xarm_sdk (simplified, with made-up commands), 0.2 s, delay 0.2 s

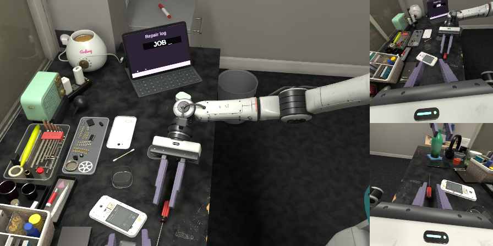R 587 -105 38, 11 92 -38, 99 -11 0, 30. L 626 70 169, 21 -78 -59, -96 -26 0, 52. Camera 481 382 819, 8 -70 -71, -99 -11 0
right.set_servo_cartesian([587.5, -104.8, 38.0, 179.8, -67.5, 83.6])
right.set_gripper_position(200)
left.set_servo_cartesian([625.6, 70.0, 168.7, -179.9, -54.2, -74.7])
left.set_gripper_position(345)

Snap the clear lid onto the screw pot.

right.set_servo_cartesian([599.0, -159.9, 69.6, 189.4, -59.1, 53.8])
left.set_servo_cartesian([625.5, 70.1, 168.7, -180.0, -54.2, -74.7])
